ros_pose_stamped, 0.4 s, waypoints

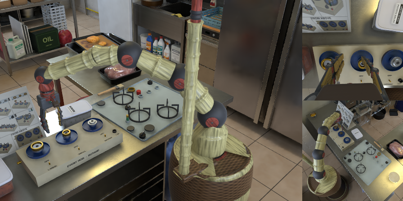R 542 564 1033, 1 1 -100, 16 -99 -1, 63. Camera -733 832 1960, 70 -46 -54, -55 -84 1
pose: {position: {x: 0.5424, y: 0.5642, z: 1.0329}, orientation: {x: -0.997, y: -0.081, z: -0.003, w: 0.006}}
gripper: {position: 0.0634}

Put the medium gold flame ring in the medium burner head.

pose: {position: {x: 0.6082, y: 0.4287, z: 1.0380}, orientation: {x: -0.993, y: -0.115, z: -0.003, w: 0.001}}
